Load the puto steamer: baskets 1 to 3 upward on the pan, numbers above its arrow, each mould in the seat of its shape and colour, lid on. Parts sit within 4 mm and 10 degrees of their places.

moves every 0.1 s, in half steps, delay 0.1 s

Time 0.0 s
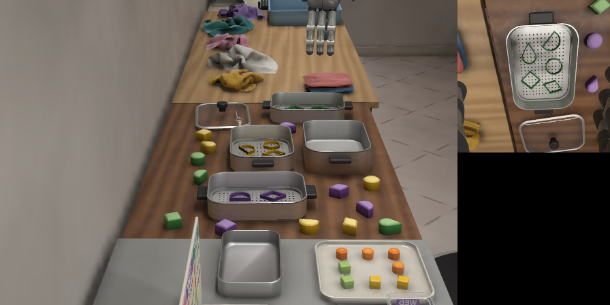C523 R568639800500600500481500402152t500408676i530590678m500590678r470590678e650533759

hold
B500500503
B500500512
B500500525
R500500496 B500500537
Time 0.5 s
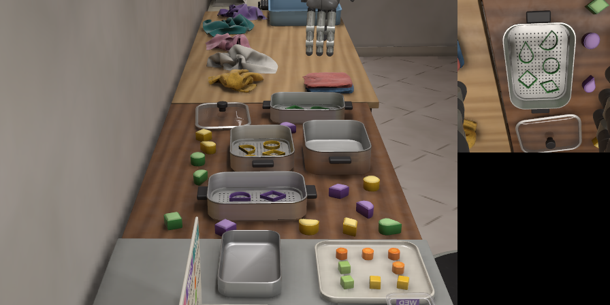C523 R566639795500600500485500401152t500408676i530590678m500590678r470590678e649533757

B500500547
B500500556
R498500498 B500500563
B500500569
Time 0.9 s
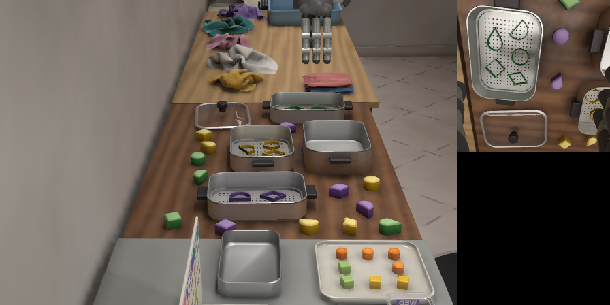C523 R556639766500600500504500400152t500408676i530590678m500590678r470590678e646533747

B500500573
B500500575
B500500574
B500500572
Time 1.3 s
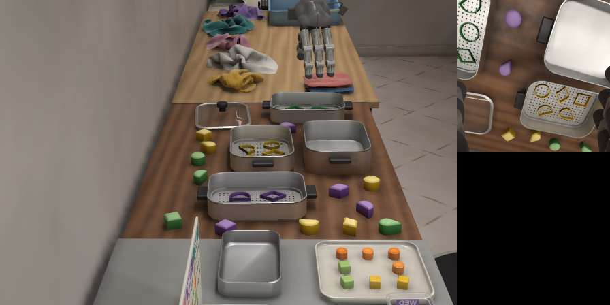C523 R553639735500600500524500403152t500408676i530590678m500590678r470590678e644533733

B500500568
B500500562
B500500554
B500500545
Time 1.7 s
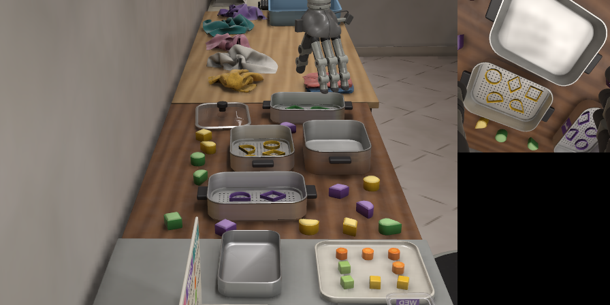C523 R556639703500600500544500410152t500408676i530590678m500590678r470590678e646533721

R501498503 B500500534
B500500522
B500500511
R498502503 B505500503
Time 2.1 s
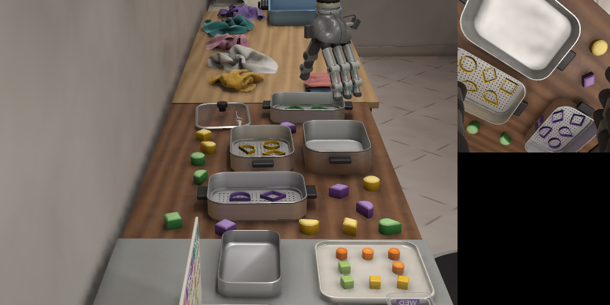C523 R558639694500600500549500413152t500408676i530590678m500590678r470590678e647533716

B518500499
B533500499
B545500499
B552500500
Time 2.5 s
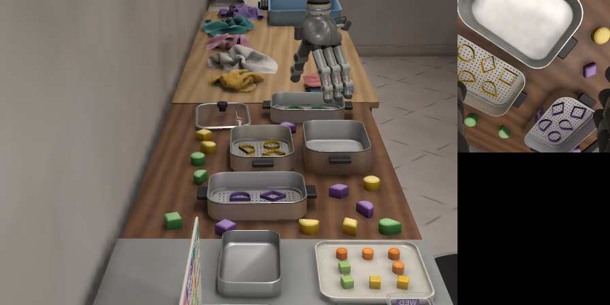C523 R546639688500600500549500413152t500408676i530590678m500590678r470590678e635533710

B554500500
B552500500
B545500500
R502498501 B534500500
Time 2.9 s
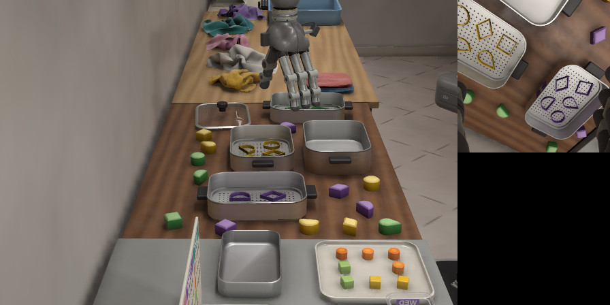C523 R524640676500600500549500413152t500408676i530590678m500590678r470590678e615533699

B519500500
B506500496
B499500485
B499500469
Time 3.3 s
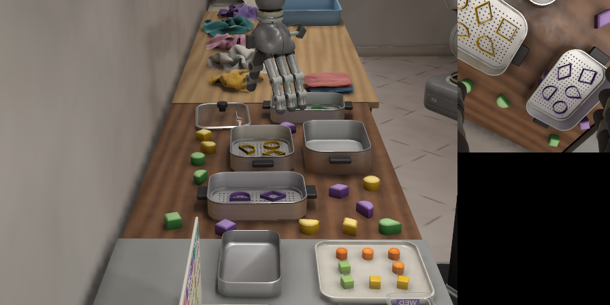C523 R522639677500600500548500412152t500408676i530590678m500590678r470590678e611533697

R498502503 B500500453
B500500442
B500500437
R502498501 B500500437
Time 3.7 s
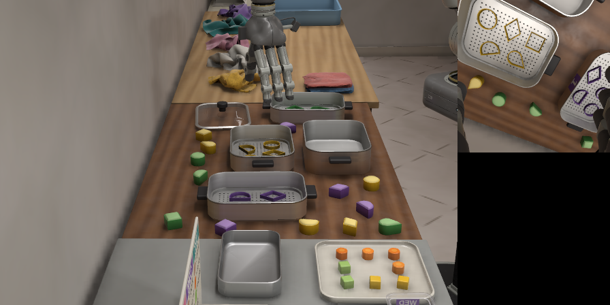C523 R518639703500600500532500405152t500408676i530590678m500590678r470590678e609533708

B500500441
B500500450
B500500464
B500500481
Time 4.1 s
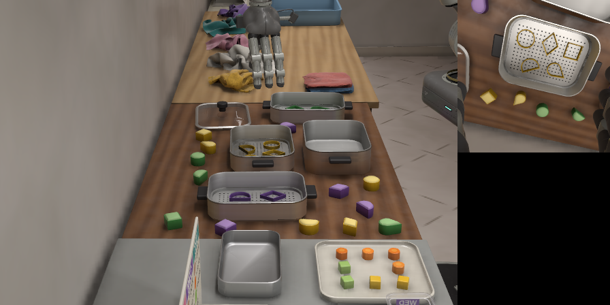C523 R518639728500600500517500401152t500408676i530590678m500590678r470590678e609533717

hold
R499500496
hold
hold
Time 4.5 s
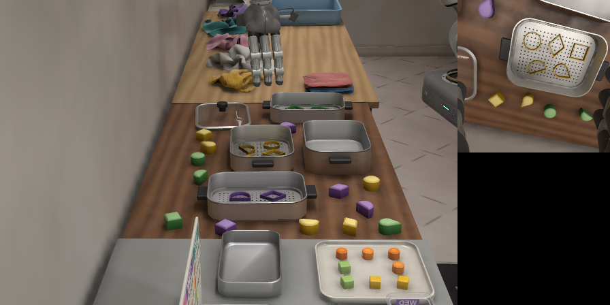C523 R518639728500600500516500401152t500408676i530590678m500590678r470590678e609533718

hold
Rt500498499i500502499m500502499r500502499
Rt500491494i500509495m500509495r500509495
Rt500481488i500519489m500519489r500519489
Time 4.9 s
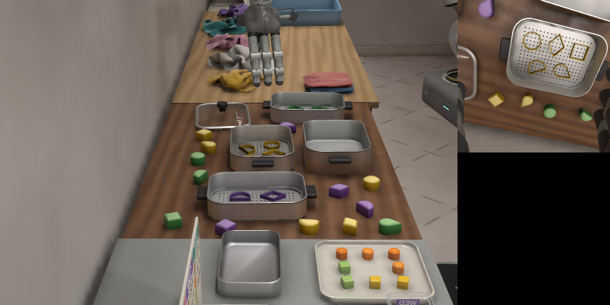C523 R518639728500600500517500401152t500405675i530593677m500593677r470593677e609533718

Rt500475482i500524485m500524485r500524485
Rt500479484i500519487m500519487r500519487
Rt500488489i500511491m500511491r500511491
Ri500505496m500505496r500505496
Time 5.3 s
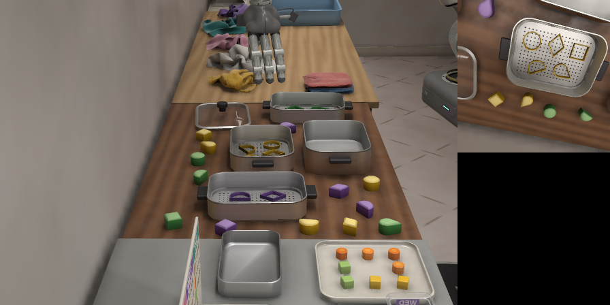C523 R518639728500600500517500401152t500382658i530616662m500616662r470616662e609533718

hold
Rt500499499
R500504490t500508508i500490506m500490506r500490506
R498510473500502500500t500501502i500499501m500499501r500499501
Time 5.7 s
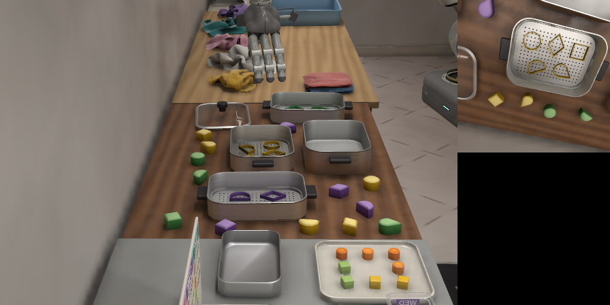C523 R518640726500600500516500401152t500383659i530614663m500614663r470614663e609533717

R497520446500504500500t500507505i500496502m500496502r500496502
R495532419500504500500t500507506i500496502m500496502r500496502
R493538400500506500500t500506505i500491506m500491506r500491506
R493540393500506500500t500505504i500497502m500497502r500497502
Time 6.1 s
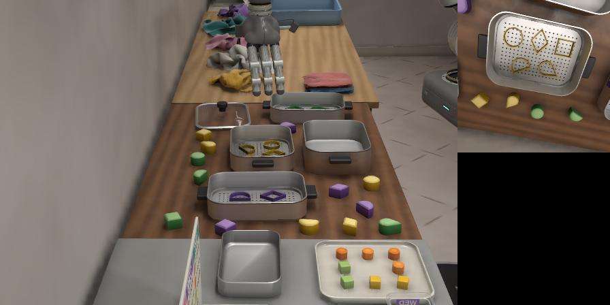C523 R517646710500600500513500401152t500389664i530610665m500610665r470610665e606535713

R495542392500506500500i500498501m500498501r500498501
R495542392500506502500t500509506i500495503m500495503r500495503
R493542393500506502500t500501500i500498501m500498501r500498501
R493542393500506500500t500504502i500496502m500496502r500496502
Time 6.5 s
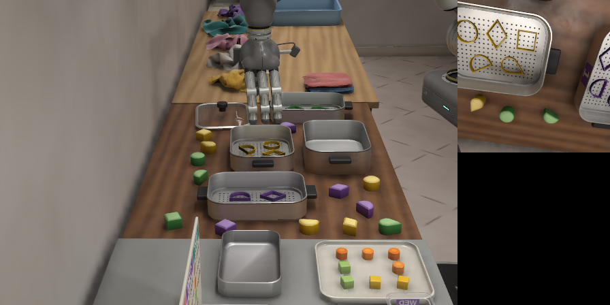C523 R515656686500600500507500400152t500395667i530606668m500606668r470606668e600539704

R493542393498506500500t500498498i500500501m500500501r500500501
R495542394498504501500t500498499
R494542396500504502500i500501500m500501500r500501500
R495544394500506502500
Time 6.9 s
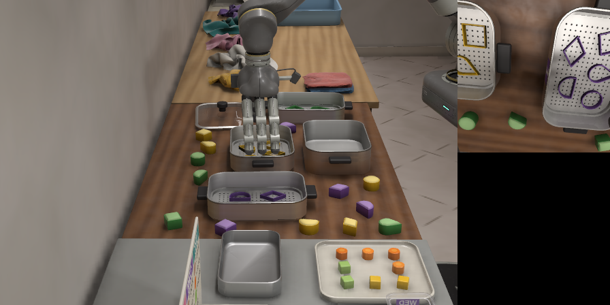C523 R514665662500600501503501400152t500393666i530606669m500606669r470606669e593546693

R493544400498506501500
R495542410498504501500
R496534431500504502500
R498524456
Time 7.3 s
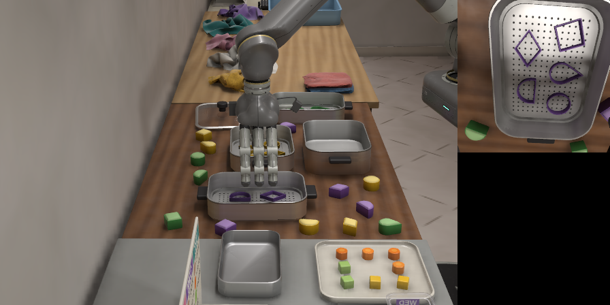C523 R513675642500600501499501400152t500392666i530606669m500606669r470606669e587555682

R499514479
R499506496498500500500
hold
hold
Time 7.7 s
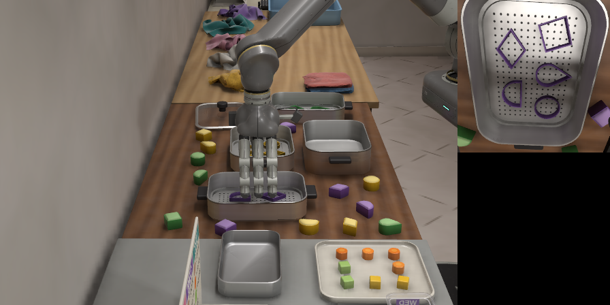C523 R513677639500600500499500400152t500392666i530606669m500606669r470606669e586557681

hold
hold
hold
R500498502
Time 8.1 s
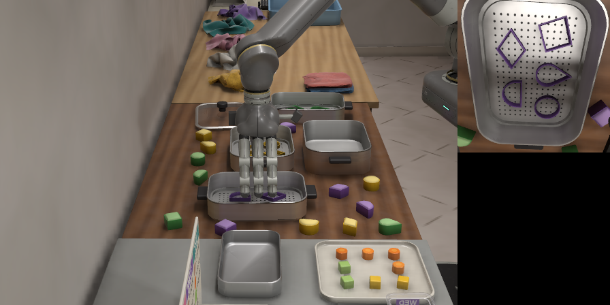C523 R513677639500600500499500400152t500392666i530606669m500606669r470606669e586557681

hold
hold
hold
R500514500t500499499i500498501m500498501r500498501
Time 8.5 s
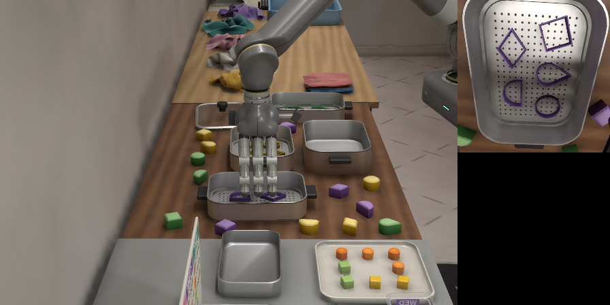C523 R513676640500600500499500400152t500392666i530606669m500606669r470606669e586556681

R500530500t500503502i500495502m500495502r500495502
R498536500i500496503m500496503r500496503
R500534500i500496503m500496503r500496503
R500528500t500502502i500497503m500497503r500497503
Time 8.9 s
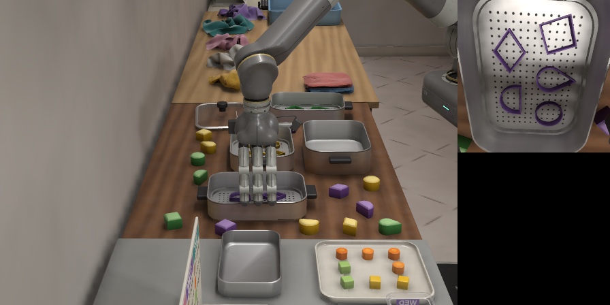C523 R512684640500600500499500400152t500395667i530601672m500601672r470601672e584560680

R500520500t500502502
R500510500t500503503
Rt500502501i500498501m500498501r500498501
Rt500503502i500499500m500499500r500499500
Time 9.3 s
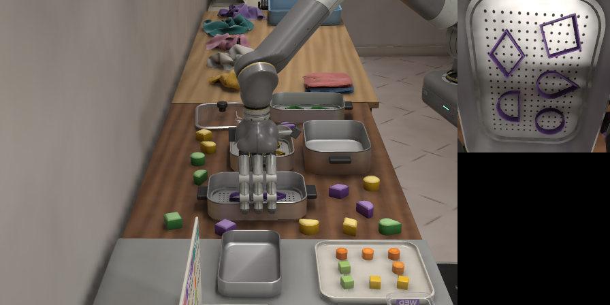C523 R512686639500600500499500400152t500397670i530599674m500599674r470599674e583561680

R500500502t500508505i500493504m500493504r500493504
Rt500505503
R500500500t500507504
Rt500506503i500497501m500497501r500497501
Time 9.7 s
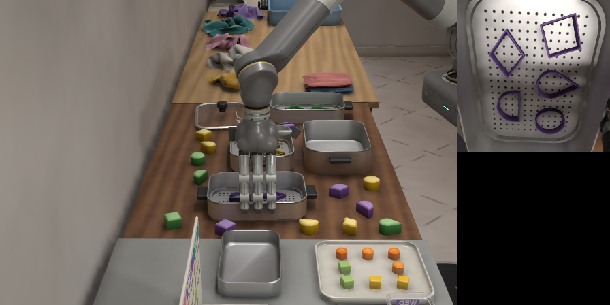C523 R512686640500600500499500400152t500400672i530595676m500595676r470595676e583561680

Rt500515506i500493502m500493502r500493502
Rt500525509i500488504m500488504r500488504
Rt500527510i500487505m500487505r500487505
hold
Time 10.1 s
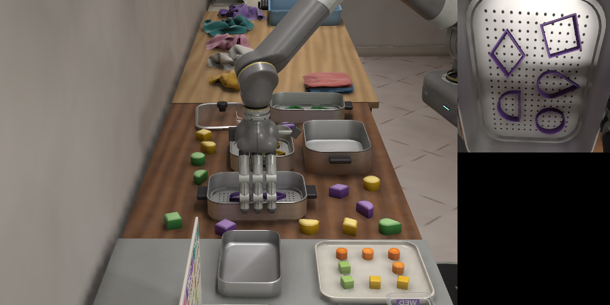C523 R512686640500600500499500400152t500403673i530594676m500594676r470594676e583561680

Rt500525509i500487505m500487505r500487505
hold
hold
R505482505500504500500
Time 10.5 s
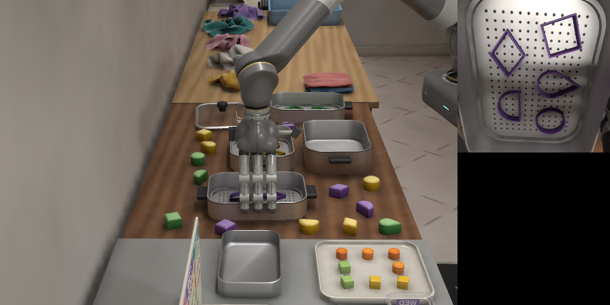C523 R513686640500600500498500400152t500403673i530594676m500594676r470594676e583561680

R513460515500510500500
R532438538500526502500
R551426564500542500500
R561430578500550500500e573422532
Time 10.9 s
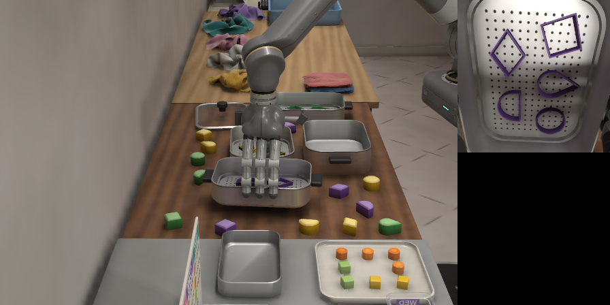C523 R519674648499600500479500402152t500403673i530594676m500594676r470594676e592549684

R566442586500554500500e577428531
R572454587500556498500
R573460590500558498500
R572464593500560498500
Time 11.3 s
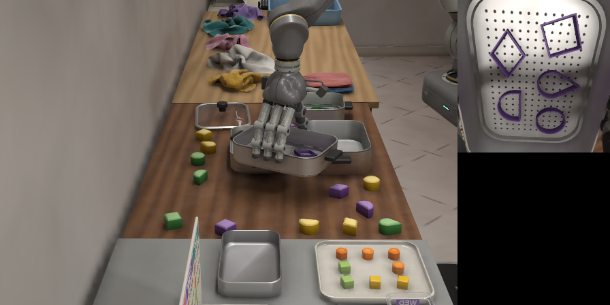C523 R534663667499600500440499420152t500403673i530594676m500594676r470594676e610534692

R574468594500562498500
R576476594501562496500
R576482594501562496500
R576490596502562499500
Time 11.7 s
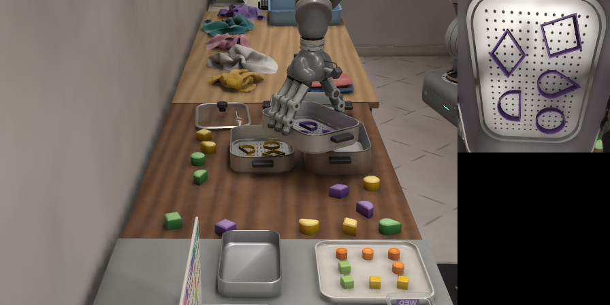C523 R551658688499600499409499458152t500403673i530594676m500594676r470594676e627526701

R576498594502560499500
R568514584500554498500
R557530571500546498500
R534536545502528499500
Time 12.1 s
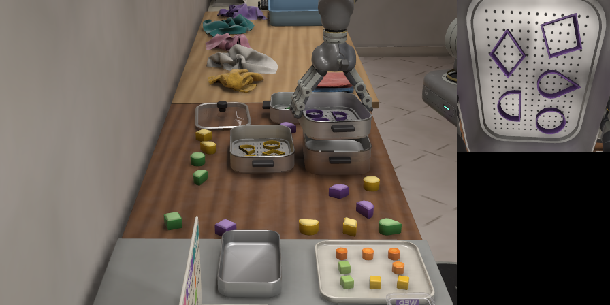C523 R566661707499600499400499499152t500403673i530594676m500594676r470594676e637523708

R514530520502512499500
R503516505
R502504500
hold
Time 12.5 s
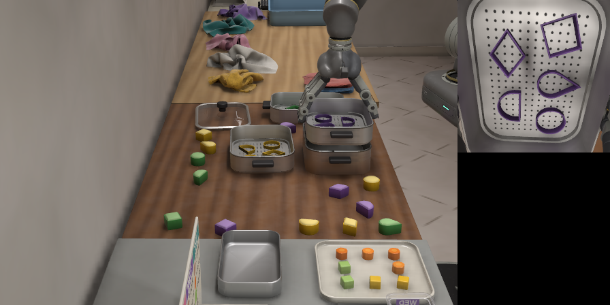C523 R568665709500600500400500504152t500403673i530594676m500594676r470594676e635523707

Rt500524509i500486505m500486505
hold
hold
R496506499
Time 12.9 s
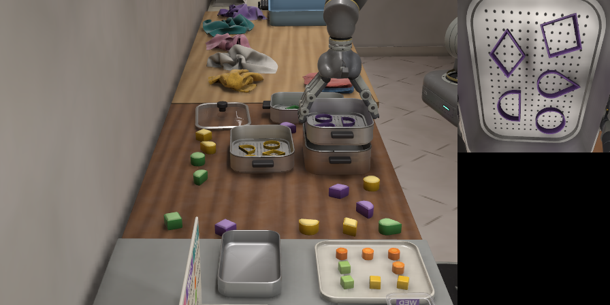C523 R568665709500600500400500504152t500403673i530594676m500594676r470594676e635523707

R494516499499500498500
R494518499
R498516500
R500512500
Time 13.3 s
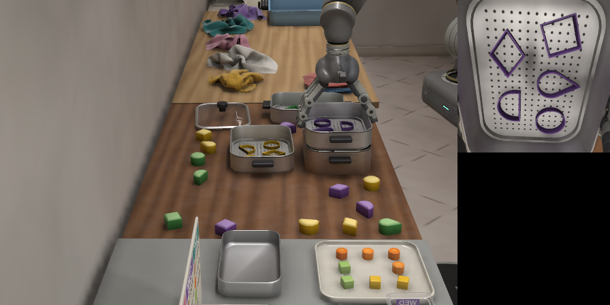C523 R567669709501600500400501504152t500403673i530594676m500594676r470594676e630524706

R500512500t500518507i500490504m500490504r500490504
Rt500506502i500497501m500497501r500497501
R502502500t500499500i500501500m500501500r500501500
Rt500498499i500502499m500502499r500502499
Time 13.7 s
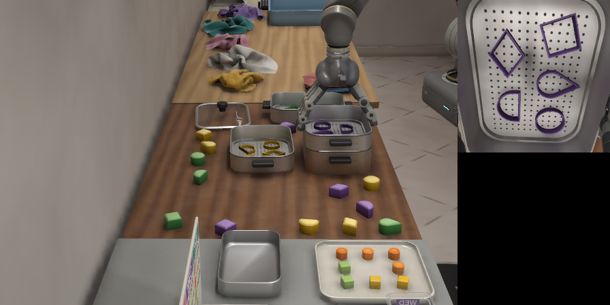C523 R567671709500600500400500504152t500401672i530595675m500595675r470595675e629525706

Rt500498499i500503498m500503498r500503498
Rt500497498i500504497m500504497r500504497
Rt500493495i500507495m500507495r500507495
Rt500495496i500505497m500505497
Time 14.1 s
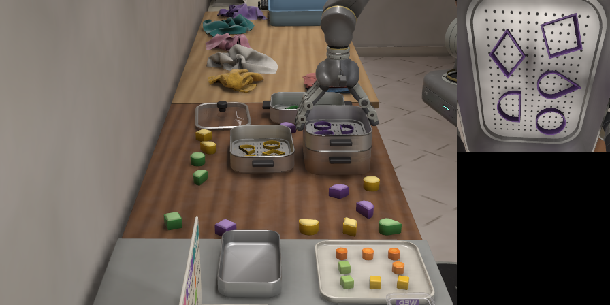C523 R568671709501600500400501504152t500396669i530601671m500601671r470601671e629525706

hold
Rt500499499
R500498500i500501499m500501499
R500486500
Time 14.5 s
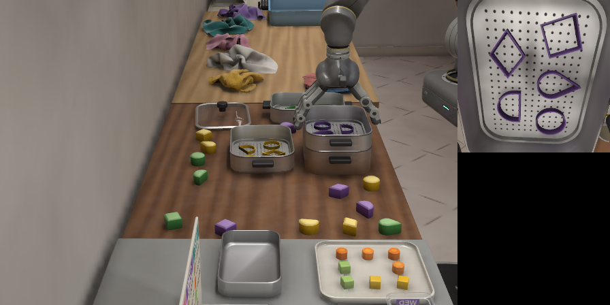C523 R568671709501600500400501504152t500394667i530603670m500603670r470604670e629525706

R500474500
R500460500
R500452500
R500460500
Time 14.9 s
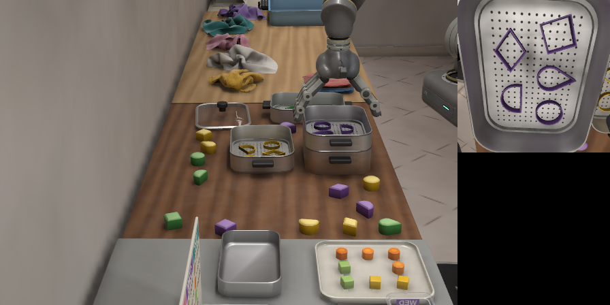C523 R568662709501600500400501504152t500394667i530603670m500603670r470604670e636523708

R500476500
R498488500
hold
hold
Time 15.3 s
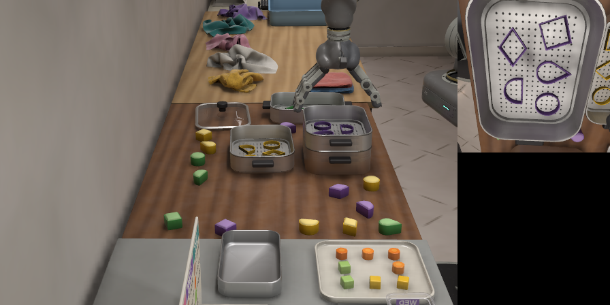C523 R567659709501600500400501504152t500394667i530603670m500603670r470604670e639522709

hold
hold
hold
Rt500501501i500501500m500499501r500501500
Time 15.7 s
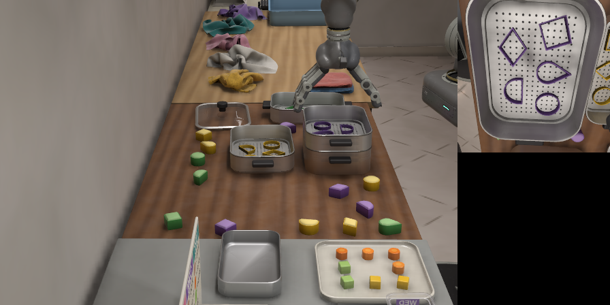C523 R567659709501600500400501504152t500394667i530603670m500603670r470604670e639522709

Rt500504503i500506497m500496503r500506497
Rt500508506i500510495m500492506r500514493
Rt500511507i500513492m500489507r500517490
Rt500510506i500515490m500490506r500510493
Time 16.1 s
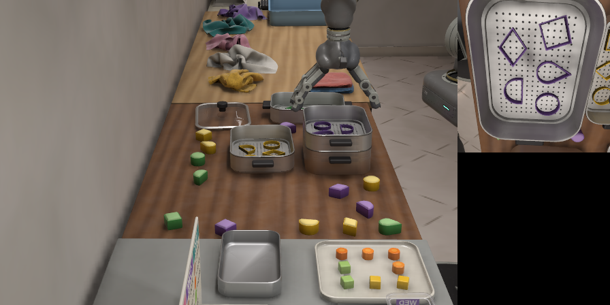C523 R567659709501600500400501504152t500400672i530613665m500597675r470618662e639522709

Rm500494503r500507494
hold
Ri500502498
Rr500501499
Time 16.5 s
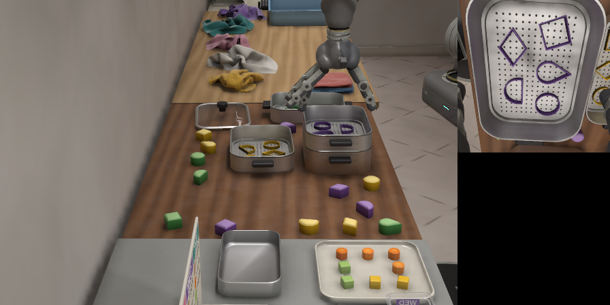C523 R567659709501600500400501504152t500407676i530624657m500591678r470624657e639522709

R499500498t500509500m500491500
R496498493500502500500t500512500m500488500
R490496483500504500500t500511500m500489500
R480498473500506502500t500509499m500489499
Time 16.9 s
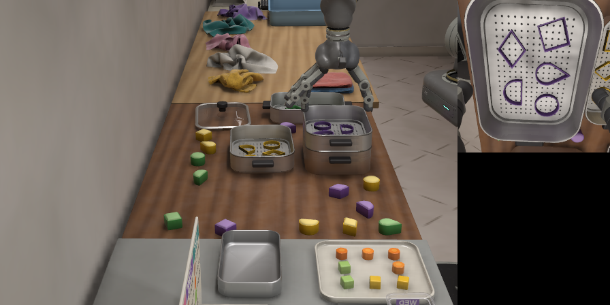C523 R566659707501600500400501506137t500418677i530624657m500579678r470625657e638522708

R472502462500508502500t500507499m500489499
R466504453498508501500t500507500m500489500
R463504448498510501500t500506499m500487500
R462506446498510501500t500507500m500487501
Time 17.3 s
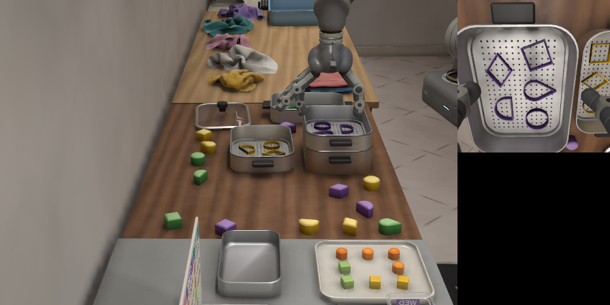C523 R559659697500600499401500513115t500427676i530624657m500564678r470625657e632524704

R462506446498510501500t500508500m500488500
R461506448499510504500t500509500m500488500
R462506446499510504500t500509500m500488500
R464508446498512501500t500509500m500488500
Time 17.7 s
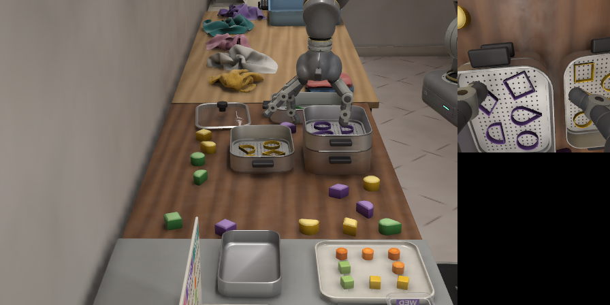C523 R550661685498600498402499521090t500436676i530624657m500549678r470625657e625527699

R464508446498512501500t500510500m500488500
R461508448497510503500t500510500m500488500
R461508448497510503500t500510500m500495500
R462508446499510504500t500510500m500495500
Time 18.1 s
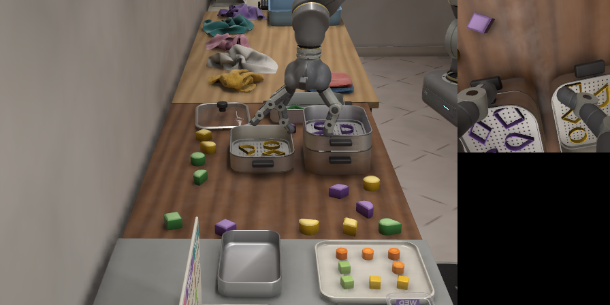C523 R542663673497600497404498529066t500446676i530624657m500536678r470625657e617530693

R462508446499510504500t500511500m500496500
R464510446498510501500t500512500
R463510448498510501500t500512500
R461510448499510504500t500502499m500496499
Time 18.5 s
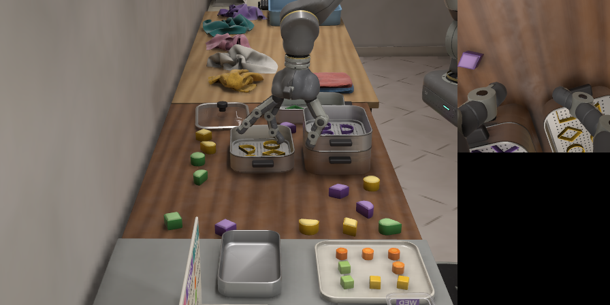C523 R533665661496600497407497537050t500459676i530624657m500532678r470625657e611535686

R464510446499510504500t500508498i500498502m500486496r500495504
R464510446497510503500t500502500i500501500m500498500r500500501
R461510448497512503500t500509499i500498502m500492498r500497503
R461510448500512502500t500502501i500501500m500508502r500502498
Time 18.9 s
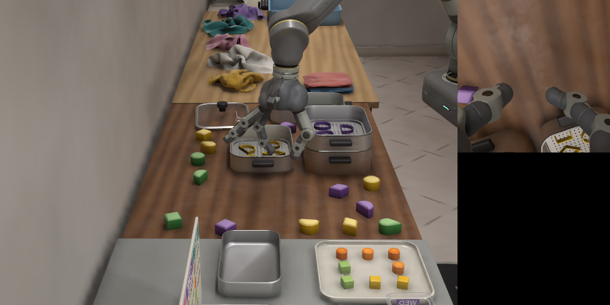C523 R524667648494600496411496545037t500464675i530624657m500525677r470623658e605542678

R463512448500510502500
R463512448499510504500
R463512448497510503500
R463512448497510503500
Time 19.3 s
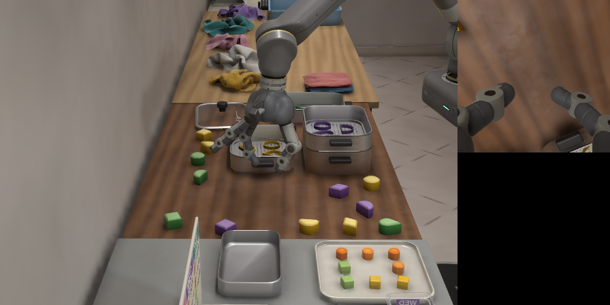C523 R516670636492600497415495552043t500465676i530624657m500532678r470624657e600550671

R461514448499510504500r500501500
R464514446499510504500
R464514446499510504500
R463514448500510502500
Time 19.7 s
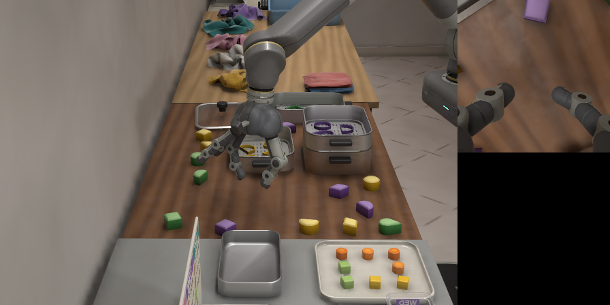C523 R508673624490599497419494559043t500465676i530624657m500532678r470625656e595559663

R463516448500510502500
R463518450499510504500
R466520453497510503500
R469520456497508503500
